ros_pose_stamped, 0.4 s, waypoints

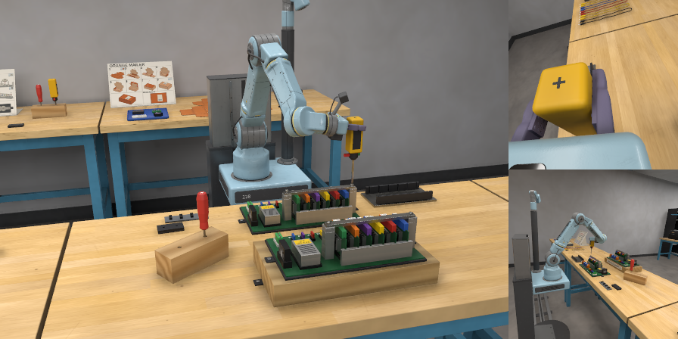R 552 235 298, 1 99 -16, 100 -1 -3, 41. Base. Camera 1910 -394 686, -92 20 -33, 22 98 -2
pose: {position: {x: 0.5519, y: 0.2351, z: 0.2985}, orientation: {x: -0.549, y: -0.528, z: -0.452, w: 0.465}}
gripper: {position: 0.0413}
base: {forward: 0.0000, left: 0.0000, turn_left: 0.000}

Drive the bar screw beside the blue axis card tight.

pose: {position: {x: 0.5516, y: 0.2360, z: 0.2882}, orientation: {x: -0.552, y: -0.530, z: -0.448, w: 0.463}}
gripper: {position: 0.0319}
base: {forward: 0.0000, left: 0.0001, turn_left: 0.000}
